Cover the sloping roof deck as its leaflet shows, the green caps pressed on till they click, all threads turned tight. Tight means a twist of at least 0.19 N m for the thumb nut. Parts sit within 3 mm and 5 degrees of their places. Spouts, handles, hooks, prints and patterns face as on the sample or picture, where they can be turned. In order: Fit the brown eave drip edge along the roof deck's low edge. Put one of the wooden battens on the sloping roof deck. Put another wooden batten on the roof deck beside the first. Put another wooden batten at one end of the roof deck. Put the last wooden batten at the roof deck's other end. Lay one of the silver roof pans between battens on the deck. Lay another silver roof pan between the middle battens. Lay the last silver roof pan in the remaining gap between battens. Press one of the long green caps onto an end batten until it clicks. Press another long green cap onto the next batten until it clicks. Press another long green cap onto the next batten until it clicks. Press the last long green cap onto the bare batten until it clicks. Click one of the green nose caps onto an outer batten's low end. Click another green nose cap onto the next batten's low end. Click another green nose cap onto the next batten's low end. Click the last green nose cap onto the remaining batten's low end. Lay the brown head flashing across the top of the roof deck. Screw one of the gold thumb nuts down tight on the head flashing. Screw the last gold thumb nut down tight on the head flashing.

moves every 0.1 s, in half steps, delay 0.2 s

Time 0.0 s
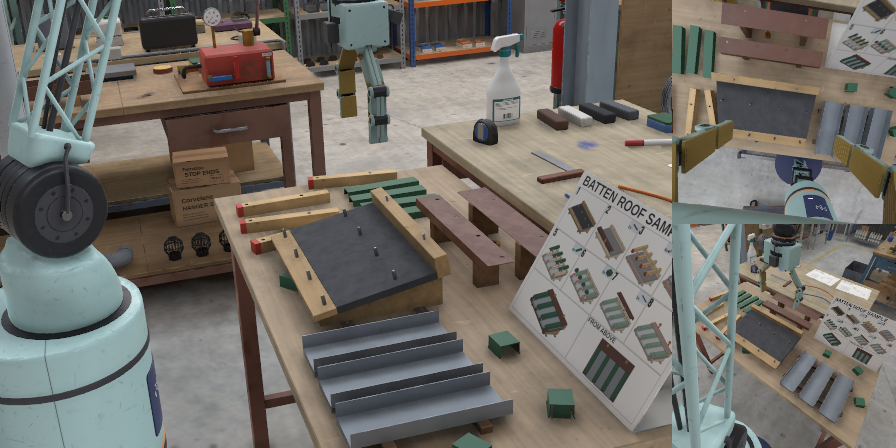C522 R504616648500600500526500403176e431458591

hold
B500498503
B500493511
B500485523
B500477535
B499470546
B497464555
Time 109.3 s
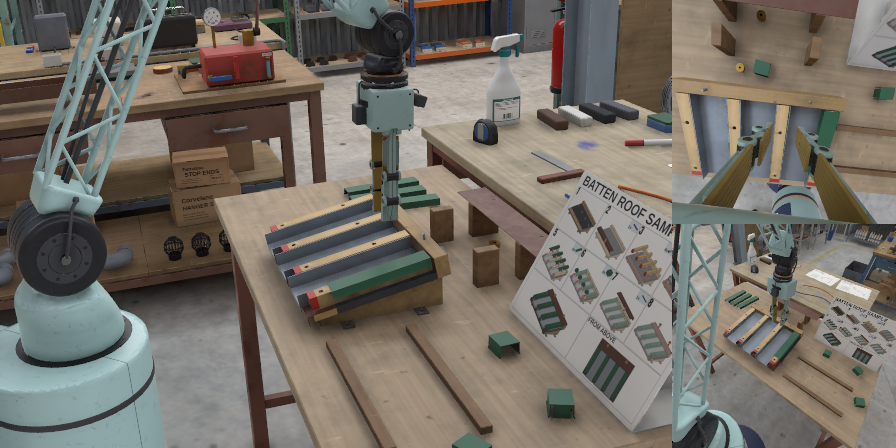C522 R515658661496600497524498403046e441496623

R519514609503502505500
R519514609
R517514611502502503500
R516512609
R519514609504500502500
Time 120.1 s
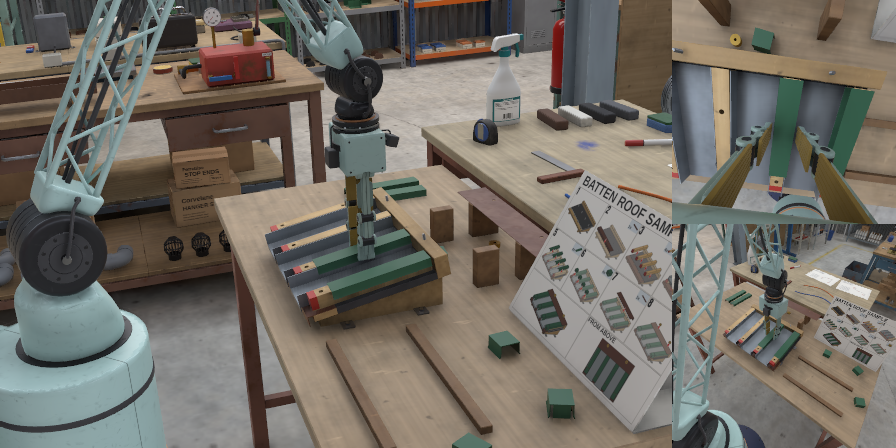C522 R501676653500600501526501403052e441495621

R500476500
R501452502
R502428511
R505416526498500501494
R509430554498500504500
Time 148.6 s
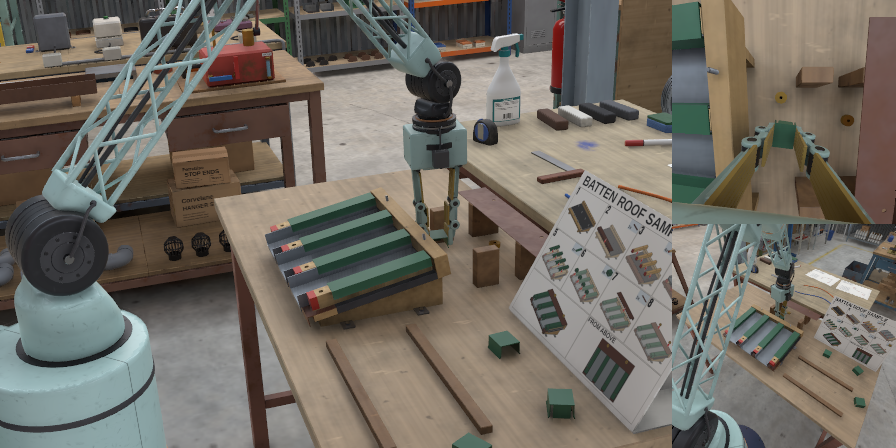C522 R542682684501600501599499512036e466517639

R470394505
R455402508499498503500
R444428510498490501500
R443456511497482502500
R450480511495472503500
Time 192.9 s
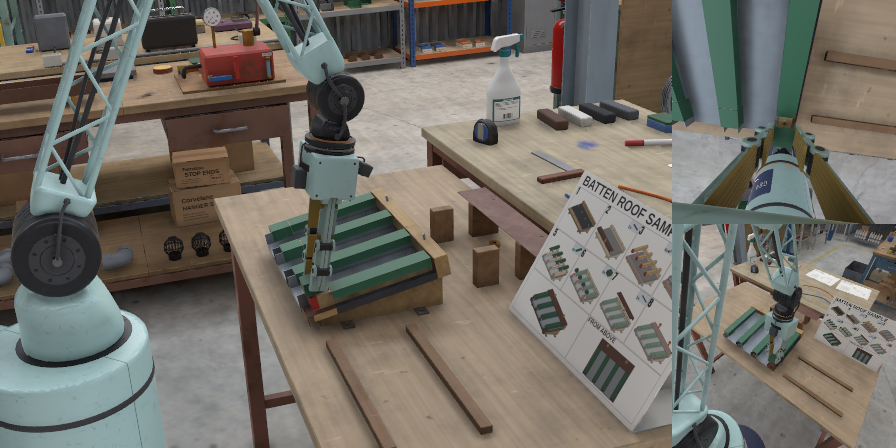C522 R479676618484599495526500403036e437491604

R503510501
R502512499
hold
R500502500
hold
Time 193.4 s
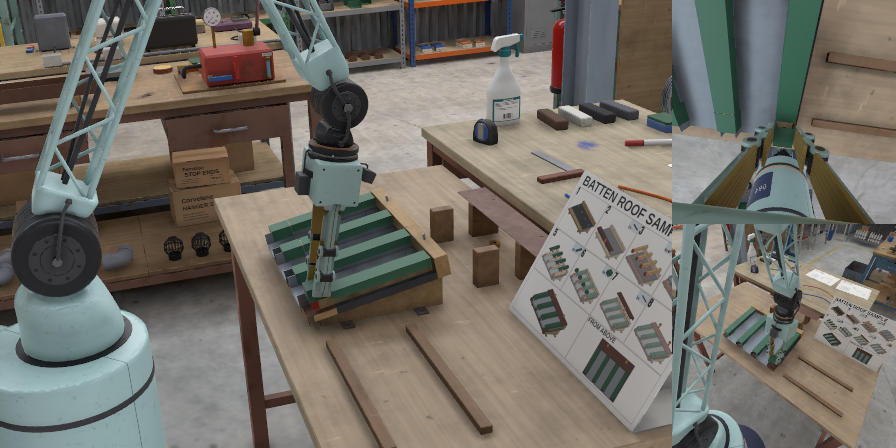C522 R480679618483598495526500403036e440492605

hold
R503508501
R505514504
R507518503
R504518502
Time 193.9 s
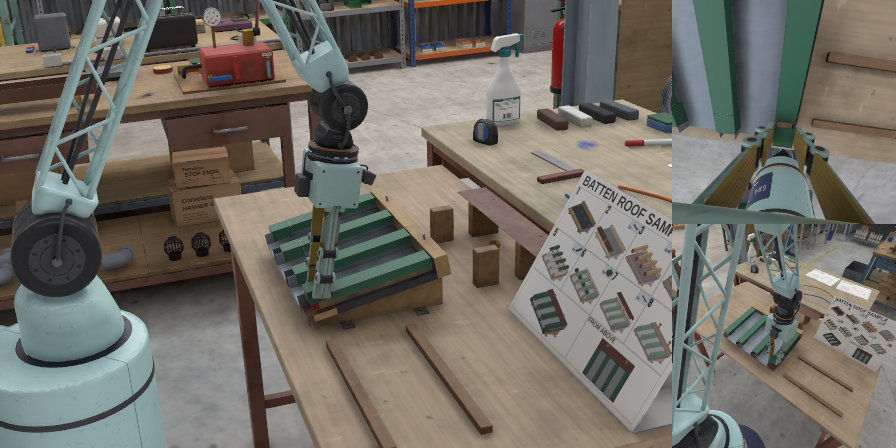C522 R480680618484599495526500403036e442493606

R503518501
R501518502
R503524501
R503530501
R503532501
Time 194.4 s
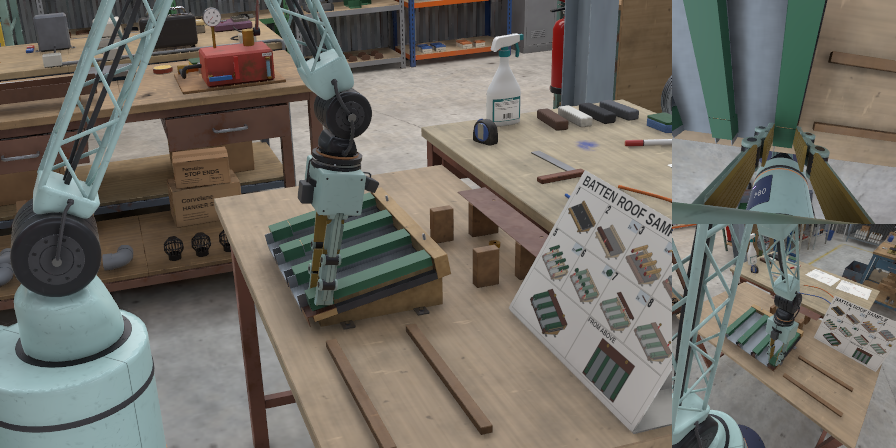C522 R481683618483598495526500403036e445494606

R501532502
hold
hold
R503522501
R501514502
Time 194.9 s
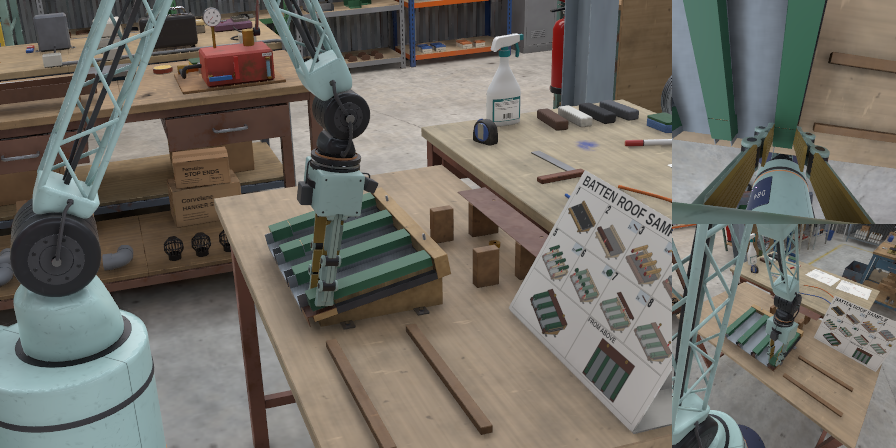C522 R481683618484599495526500403036e445494607

R500504500
R500496500
R500492500
R500490500
R500492500
hold
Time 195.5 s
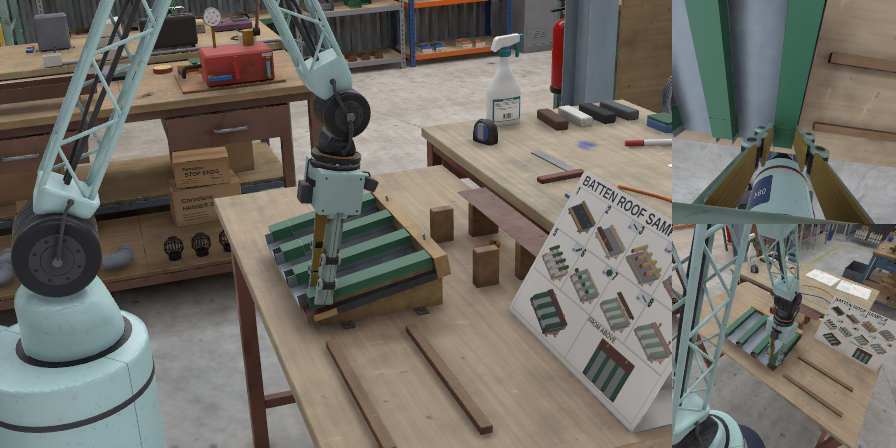C522 R481682618483598495526500403036e444494606

R500498500
hold
hold
R500502500
R501506502
R503508501
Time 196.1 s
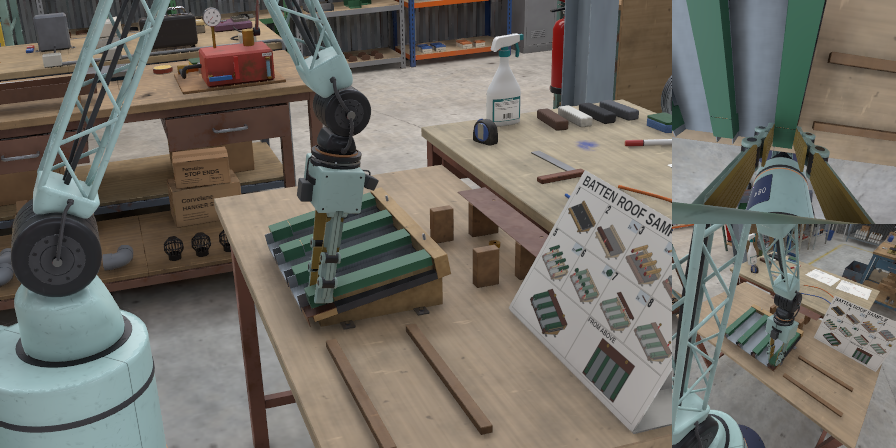C522 R481682618483598495526500403036e443494606

R502506499500500500515
hold
hold
hold
R501498502
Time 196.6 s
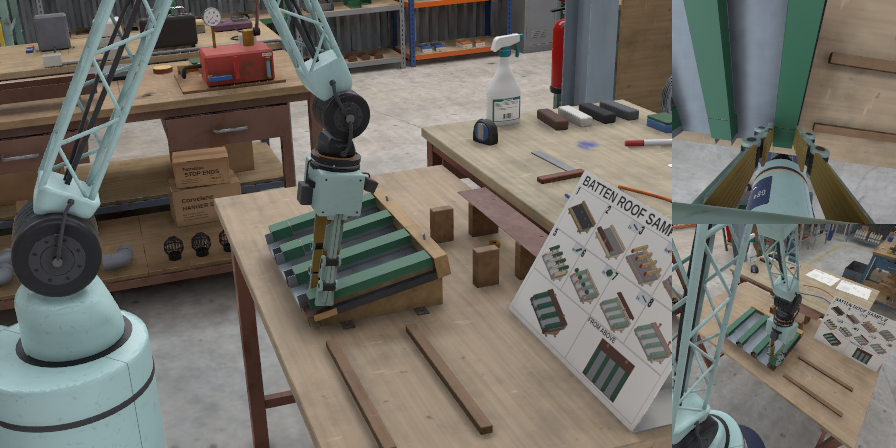C522 R481683618484599495526500403048e444494606

R501478502
R504452502
R507424503
R514410507
R531408518
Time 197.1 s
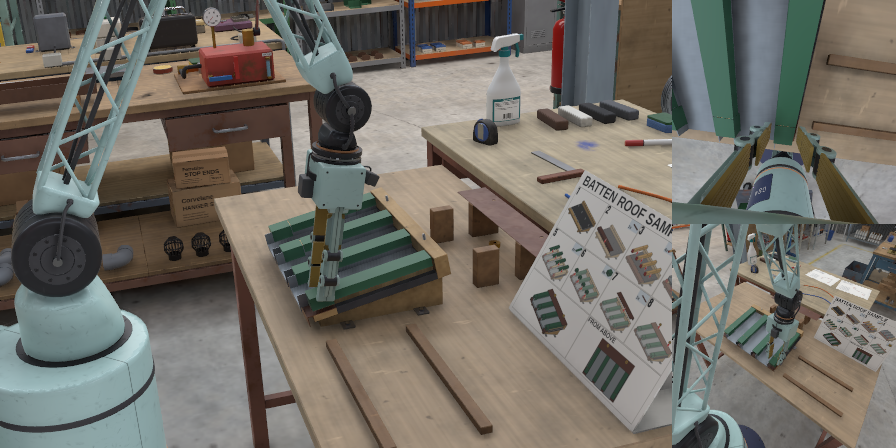C522 R481676618483599495526500403052e436490604

R547420532501498502536
R549446535501488502500
R545472533500478500500
R544492531501470497500
R549500535502466496500
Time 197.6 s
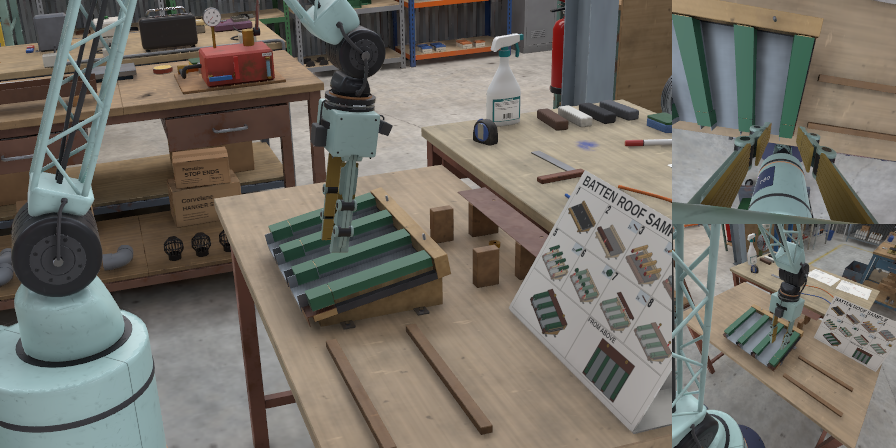C522 R491656625484599495532500405056e428487603

R559504543502464496500
R572510551502464496500
R578514557504464495500
R579514556504464495500
R578512554506464494500
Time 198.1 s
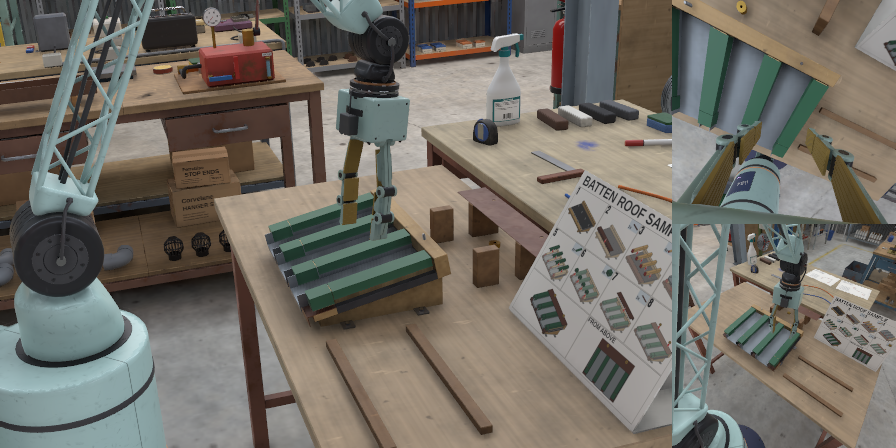C522 R504657634488599491557500418088e436491610

R578514557506464494500
R577512555506466494500
R579514558506466494500
R579514556506464494500
R579512558506464494500
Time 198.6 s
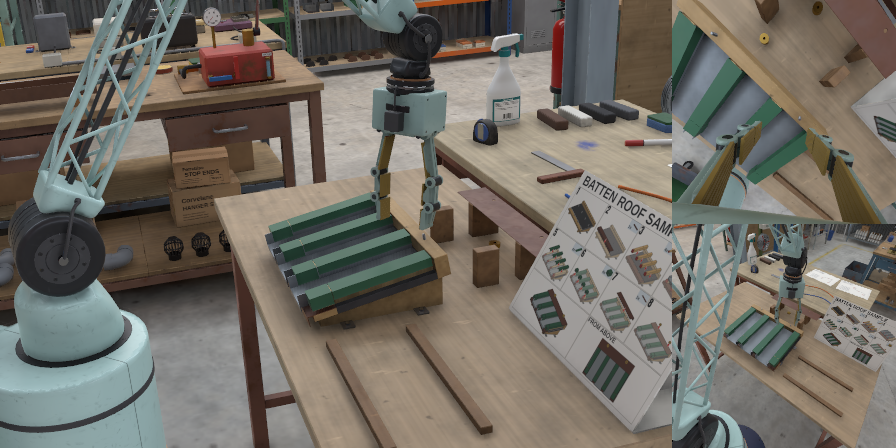C522 R527660650493599491582501443088e452501621

R580512557506464494500
R580512557507464496500
R580514557507464496500
R580514557507466496500
R578514557507466496500
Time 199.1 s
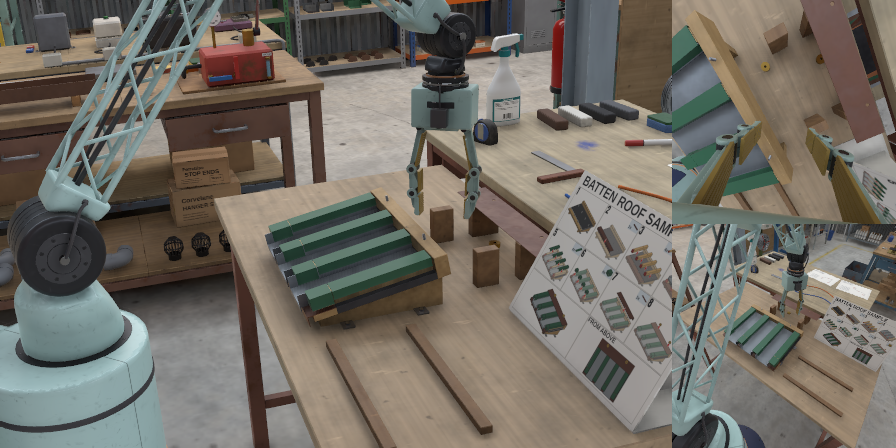C522 R546663664496600493596501470088e462510628

R580514557507464496500
R580514557507464496500
R579512556507464496500
R573512553508466497500
R564514547508470497500
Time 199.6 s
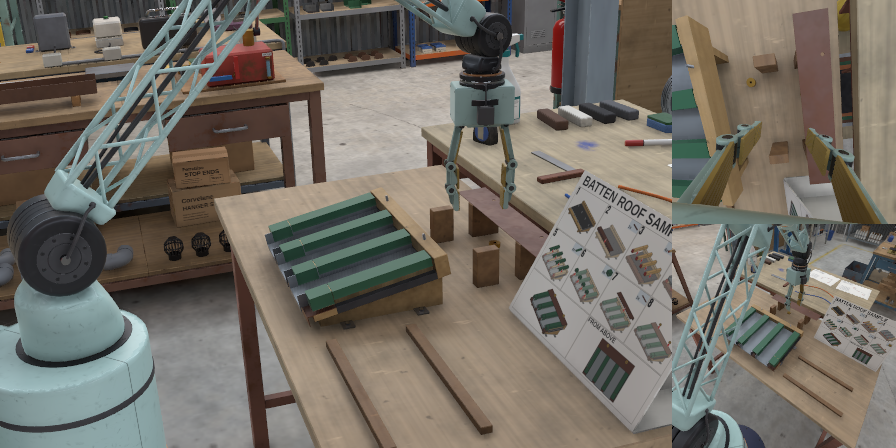C522 R567666679498600496600502503088e476524636

R548518533505480497500
R530524521504488495500
R514526510
R505522504
R500514500
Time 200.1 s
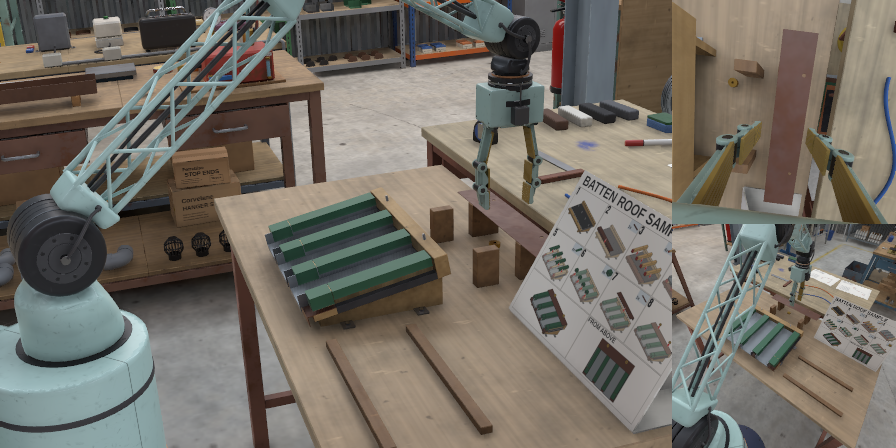C522 R581670689499600499597502526088e486537642

hold
R500500500
hold
R500504500
R501518502
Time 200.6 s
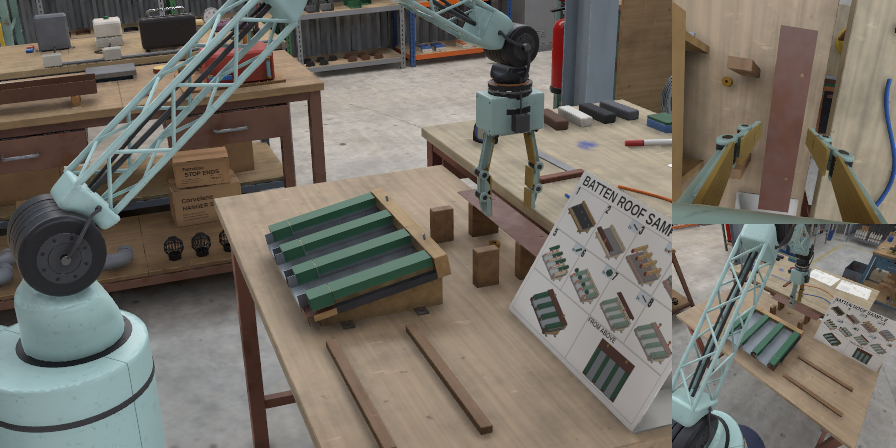C522 R582673690500600500597500526088e487537642

R502534503
R501540502
R500532500
R500514500
hold
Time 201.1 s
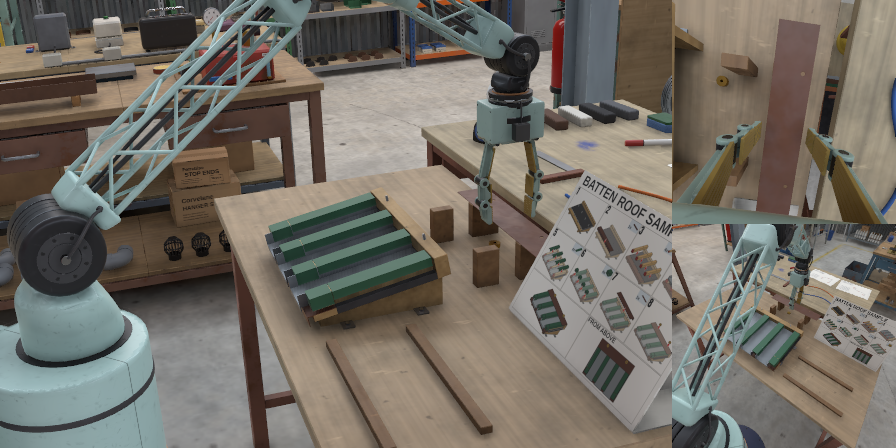C522 R582680690500600500597500526088e489541643

R500498500
R500500500500500500474
hold
hold
hold
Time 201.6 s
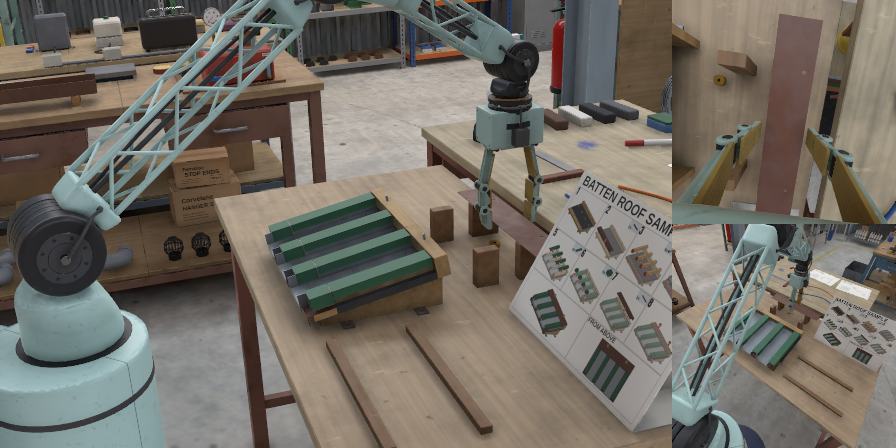C522 R582681690500600500597500526088e489541643

hold
hold
R500488500
R500466500
R489440498
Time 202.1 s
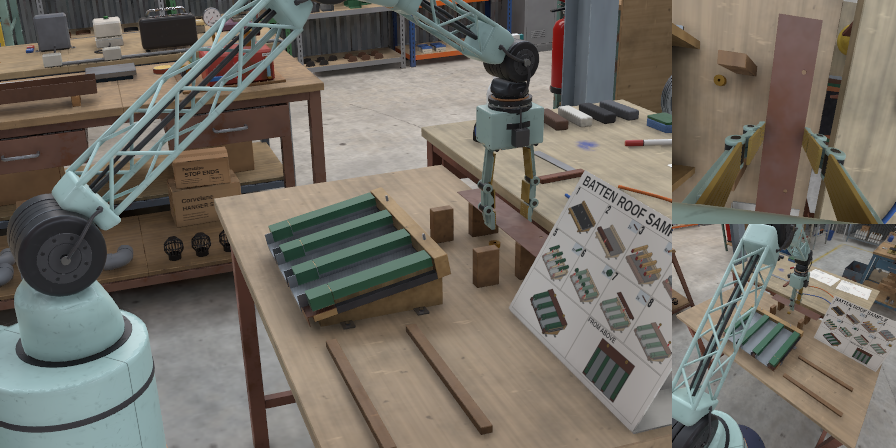C522 R582681690500600500597500526071e489541643

R468426492
R441436483501500497500
R417456475501500494500
R400476472503500493500
R395480471501500494500
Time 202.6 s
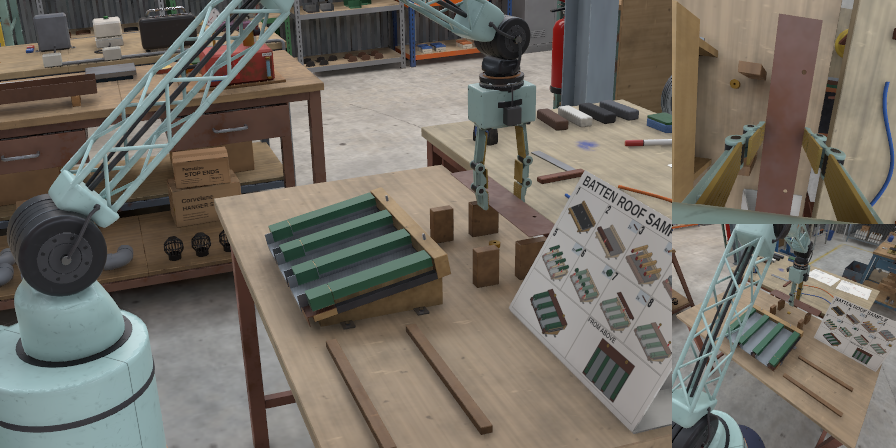C522 R574667688503600501597497526071e476525638

R395482471499500496500
R396484472499500498500
R395484471499500498500
R395484471501500497500
R398484471501500497500
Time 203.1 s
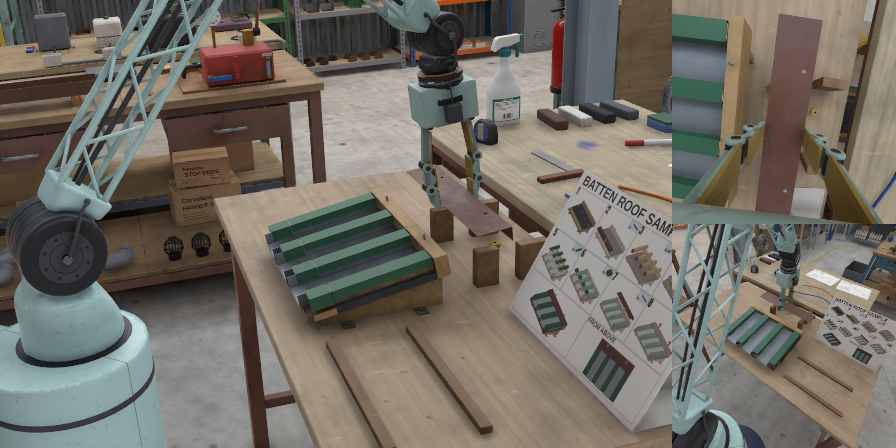C522 R546662680511599503596488526071e453505630

R402486473501500497500
R418492477499500498500
R436502482
R463514491498500501500
R486522497
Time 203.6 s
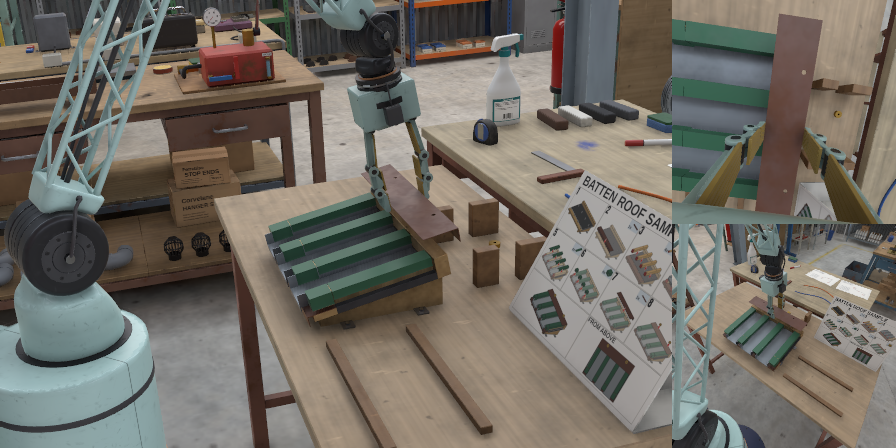C522 R523659674518598505595482525071e436494624

R500518500499500503500
R503510501
hold
hold
hold
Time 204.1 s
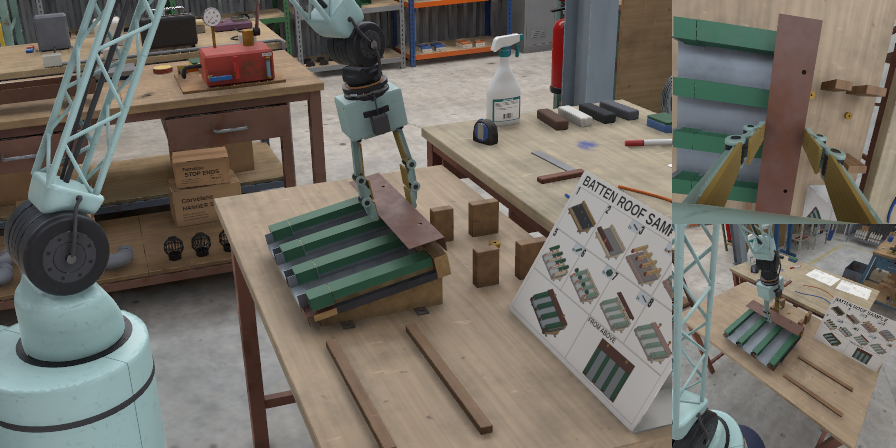C522 R518663673516599504595483526071e436494625

R506508501
R509518503
R509524503
R506522501501500497500
R503518501
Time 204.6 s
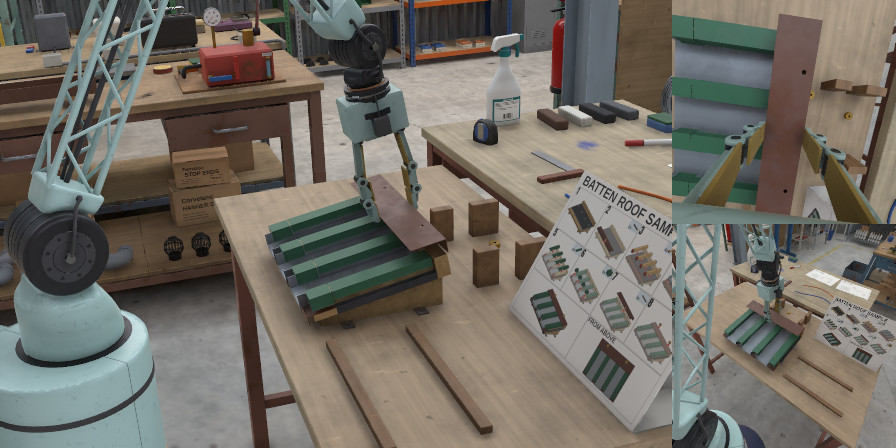C522 R519666673516599504595483526071e438496626

R500516500
R503516501
R506520501
R503514501
hold
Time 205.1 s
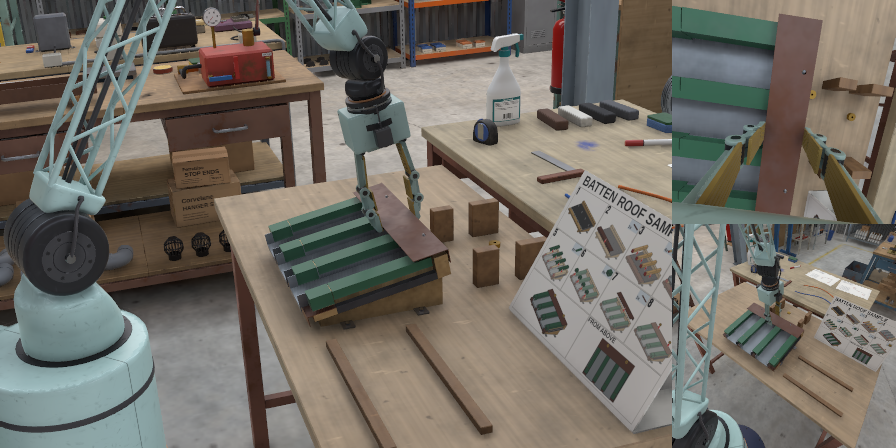C522 R520671673518598504595482526071e442498628

hold
hold
R500502500501500502511
hold
R500502500500500500500
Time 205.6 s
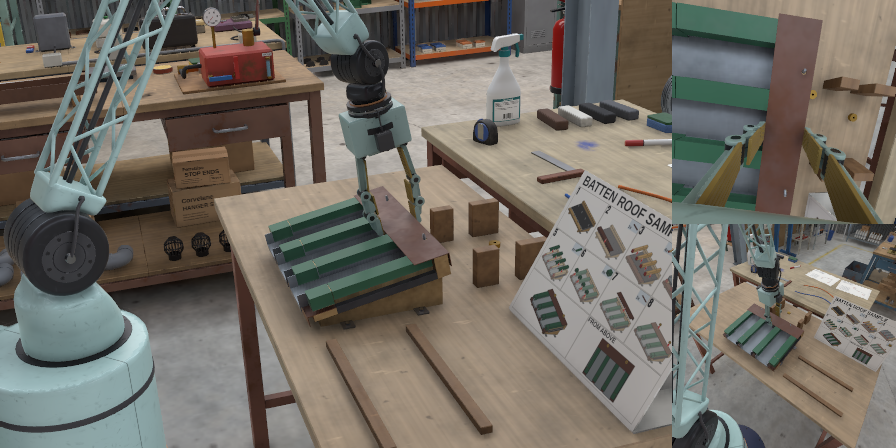C522 R520672673518598504595482526071e442498628

R500500500
R500488500
R496466498
R501448502500500500460
R515442509500500500460
